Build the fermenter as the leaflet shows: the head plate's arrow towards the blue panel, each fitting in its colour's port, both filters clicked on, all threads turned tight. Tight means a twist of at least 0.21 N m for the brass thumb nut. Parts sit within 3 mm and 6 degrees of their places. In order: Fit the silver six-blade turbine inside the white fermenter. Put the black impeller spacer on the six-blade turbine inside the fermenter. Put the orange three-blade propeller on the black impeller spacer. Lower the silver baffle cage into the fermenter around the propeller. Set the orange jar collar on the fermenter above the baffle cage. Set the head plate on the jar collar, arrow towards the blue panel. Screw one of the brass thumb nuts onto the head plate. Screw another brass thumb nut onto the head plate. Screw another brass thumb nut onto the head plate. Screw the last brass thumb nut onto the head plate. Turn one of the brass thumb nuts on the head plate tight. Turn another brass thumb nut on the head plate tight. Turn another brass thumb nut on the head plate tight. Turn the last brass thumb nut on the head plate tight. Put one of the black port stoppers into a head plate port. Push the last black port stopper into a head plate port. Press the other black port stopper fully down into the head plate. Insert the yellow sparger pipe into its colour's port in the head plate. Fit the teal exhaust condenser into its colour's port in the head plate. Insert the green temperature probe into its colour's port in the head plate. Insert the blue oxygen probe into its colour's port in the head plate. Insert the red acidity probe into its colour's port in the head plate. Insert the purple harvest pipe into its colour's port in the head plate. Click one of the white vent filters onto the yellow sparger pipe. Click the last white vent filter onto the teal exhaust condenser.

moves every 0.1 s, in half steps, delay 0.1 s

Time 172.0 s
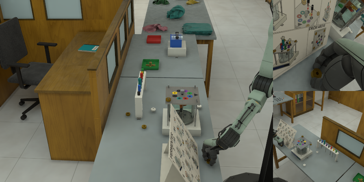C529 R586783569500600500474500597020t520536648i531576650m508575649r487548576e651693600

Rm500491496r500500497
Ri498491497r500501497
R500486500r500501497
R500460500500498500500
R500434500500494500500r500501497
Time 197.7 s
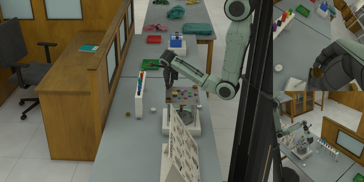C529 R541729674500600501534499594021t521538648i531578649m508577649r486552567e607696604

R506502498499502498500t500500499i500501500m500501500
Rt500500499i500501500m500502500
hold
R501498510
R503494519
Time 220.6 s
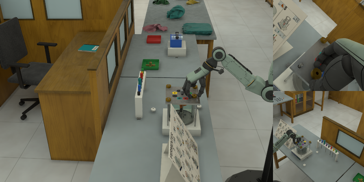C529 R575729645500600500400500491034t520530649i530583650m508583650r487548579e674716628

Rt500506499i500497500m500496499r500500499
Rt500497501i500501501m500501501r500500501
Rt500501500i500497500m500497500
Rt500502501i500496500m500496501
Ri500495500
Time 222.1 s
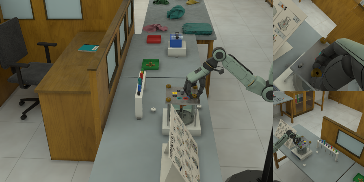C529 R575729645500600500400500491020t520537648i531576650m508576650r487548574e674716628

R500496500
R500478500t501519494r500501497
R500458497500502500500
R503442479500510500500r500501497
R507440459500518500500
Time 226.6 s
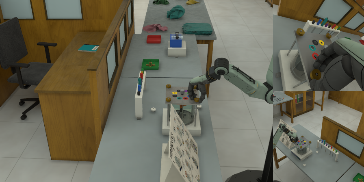C529 R576729634500600500437500577032t519529649i531581650m508581650r487549575e672716624

R475498498t501504500
R471500504t503507500
R472500514t503510499
R480500523t502514499
R489500530t499516498
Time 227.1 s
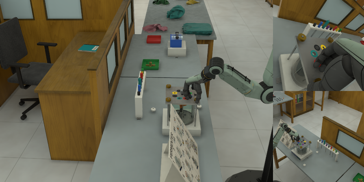C529 R570728635500600500437500577040t523522650i531581650m508581650r487548579e666715624

R503500534t496516497
R516500531t492511497
R527500522t488507498
R532500509t490500500
R531502496t493496501
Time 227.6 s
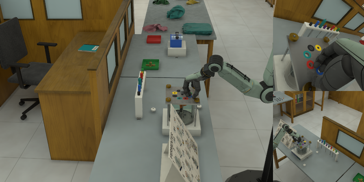C529 R572728642500600500437500578020t520542646i531581650m508581650r487548579e667715625

R525502486t496493501
R516502478t499492502
R506502473t501492502
R496500471t504491502
R486500475t506492501
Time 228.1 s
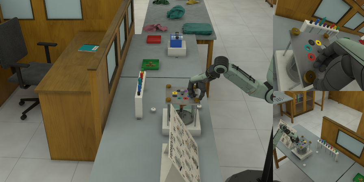C529 R577728638500600501437499577027t512535648i531581650m508581650r487548579e672716625

R474500480t508495501
R470500489t509499501
R469500504t508503500
R472500514t506507499
R481500524t503510499
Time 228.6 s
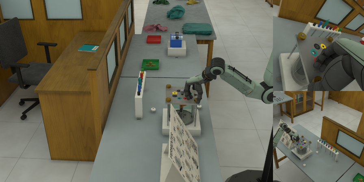C529 R571728634500600500437500577040t521522650i531581650m508581650r487548579e667715624

R491500529t500512498
R502500530t496513498
R514500531t492511498
R524500524t490510499
R531500518t488506499
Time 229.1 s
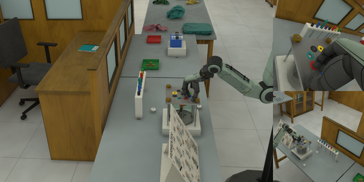C529 R570729640499600500437500578025t533536647i531581650m508581650r487548579e666715624

R535500504t484497501
R529502488t487492501
R519504476t489488502
R508502472t496489502
R495500473t500490502
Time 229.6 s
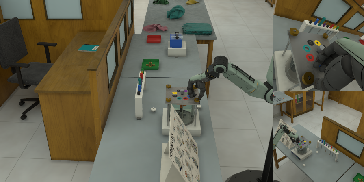C529 R577729639500600500437499578026t512536647i531581650m508581650r487548579e672716625

R486500478t504493501
R478500484t506497501
R474500491t508500500
R473500502t508504500
R472500514t508508500
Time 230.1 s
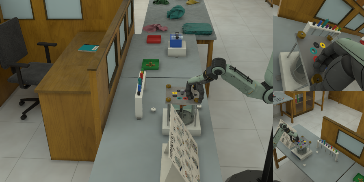C529 R572729634500600501437500577040t514522649i531581650m508581650r487548579e668716624

R479500524t506512499
R489500530t503515498
R503500534t498516498
R515500532t493514498
R527500524t490510498
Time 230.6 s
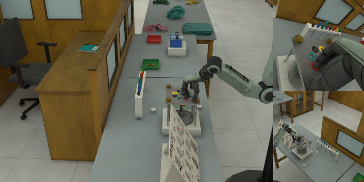C529 R569729639500600500437500578030t532532649i531581650m508581650r487548579e665715624

R533500514t487503499
R534502499t489496500
R526504488t491492502
R518504479t494489502
R509502474t499488503
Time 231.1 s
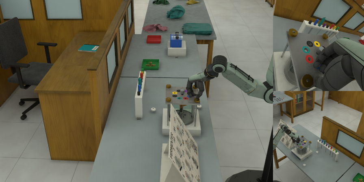C529 R576728640499600500437499578020t515542646i531581650m508581650r487548579e671716625

R498502473t502488502
R486500475t505490502
R477500480t508494501
R472500490t509498501
R471502504t509503501
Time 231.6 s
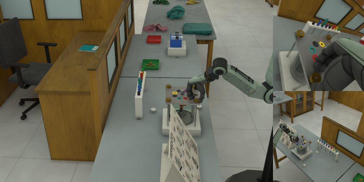C529 R574729634500600501437499577038t514523649i531581650m508581650r487548579e670716624

R473500515t506506500
R483500523t504510499
R491500529t501512499
R502500533t497514498
R514500531t492514498
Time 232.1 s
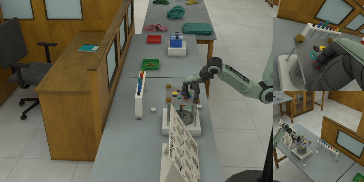C529 R569729638500600500437500578035t529526650i531581650m508581650r487548579e665715624

R524500524t490511498
R534500518t488508499
R536500505t484499500
R530504489t486493501
R521504476t489489502
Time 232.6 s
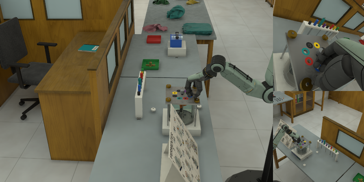C529 R574729642499600500437499578017t520544646i531581650m508581650r487548579e670716625

R509504471t494487502
R496502471t499489502
R486500478t503492501
R478498484t506496501
R474498488t509499501
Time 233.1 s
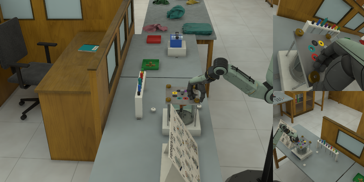C529 R575729635500600501437499577035t510526648i531581650m508581650r487548579e671716624

R474498485t509503500
R477496486t509507500
Rt506507499
R497498500t501504500
Rt499502500r500500501
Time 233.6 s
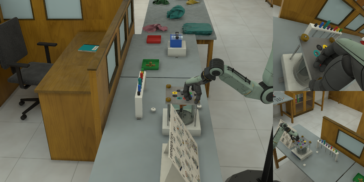C529 R570729632500600501437500577032t521530649i531581650m508581650r487548579e666715623

hold
R500492500t499498500i500503500m500503500
R500472500500498500500
R496456501500492500500
R486460502500480500500
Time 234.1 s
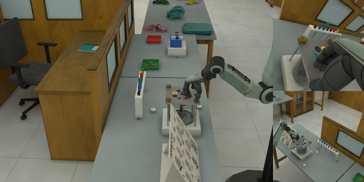C529 R570724632500600500436499577035t520529649i531583650m508583650r487548579e664715623

R476470503500468500500
R470480505500464500500
R466484506500464500500
R464488505500464500500
R464492505500466500500
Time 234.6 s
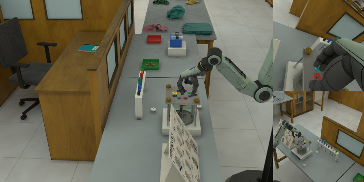C529 R562717633500600501416500554036t520529649i531584650m508584650r487548579e658714624

R461492504498466501500
R461494504498464501500
R463496506500464500500
R463496506500466500500
R461496504498466501500
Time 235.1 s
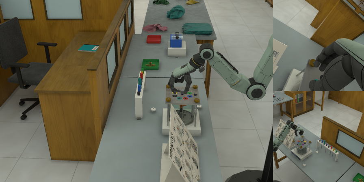C529 R552716634501600501403501522036t520529649i531584650m508584650r487548579e650712627

R461498504498464501500
R463500506500464503500
R463504506500466503500
R466512506500466500500
R471518504500468500500
